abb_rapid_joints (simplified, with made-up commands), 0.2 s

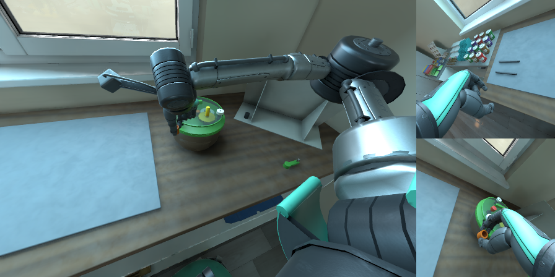R joints 121 56 -102 133 63 -99 110, 463 -183 163, 6 -1 -100, 82 -57 5, 14, tips 15 31 124, 24 61 126, 7 60 125, -10 43 56, -22 41 51. L joints -2 63 47 135 58 -107 45, 389 430 212, -1 -1 -100, -86 -51 1, 21, tips 15 -22 125, 15 -72 125, 7 -43 74, -10 -40 66, -22 -39 60. Torso joints 181. Base. Head -35 35. Camera 161 -50 448, 54 -47 -70, -56 -82 12
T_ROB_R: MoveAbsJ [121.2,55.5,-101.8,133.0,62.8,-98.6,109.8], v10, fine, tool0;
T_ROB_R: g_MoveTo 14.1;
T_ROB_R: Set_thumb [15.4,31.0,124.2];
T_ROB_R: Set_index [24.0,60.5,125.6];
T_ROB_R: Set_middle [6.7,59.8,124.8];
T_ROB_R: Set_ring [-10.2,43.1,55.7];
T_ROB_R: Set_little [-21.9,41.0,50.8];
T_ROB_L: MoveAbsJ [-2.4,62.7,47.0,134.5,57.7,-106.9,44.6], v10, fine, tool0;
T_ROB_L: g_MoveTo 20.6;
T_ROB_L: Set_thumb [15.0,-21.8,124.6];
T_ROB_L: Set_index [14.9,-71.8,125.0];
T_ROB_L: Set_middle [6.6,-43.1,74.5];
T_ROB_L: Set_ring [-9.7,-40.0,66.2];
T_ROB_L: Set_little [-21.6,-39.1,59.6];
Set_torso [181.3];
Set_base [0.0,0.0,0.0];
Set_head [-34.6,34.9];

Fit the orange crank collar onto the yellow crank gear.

T_ROB_R: MoveAbsJ [124.2,62.8,-101.4,131.1,63.8,-97.7,101.8], v300, fine, tool0;
T_ROB_R: g_MoveTo 0.0;
T_ROB_R: Set_thumb [16.3,44.8,120.2];
T_ROB_R: Set_index [22.6,53.4,123.4];
T_ROB_R: Set_middle [6.3,53.2,122.1];
T_ROB_R: Set_ring [-10.3,43.4,55.6];
T_ROB_R: Set_little [-21.4,41.0,50.8];
T_ROB_L: MoveAbsJ [-2.7,62.5,46.8,134.6,57.3,-106.8,44.6], v10, fine, tool0;
T_ROB_L: g_MoveTo 20.4;
T_ROB_L: Set_thumb [15.2,-22.0,124.6];
T_ROB_L: Set_index [14.8,-71.4,125.0];
T_ROB_L: Set_middle [6.5,-43.2,74.7];
T_ROB_L: Set_ring [-9.7,-40.0,66.3];
T_ROB_L: Set_little [-21.4,-39.1,59.6];
Set_torso [183.0];
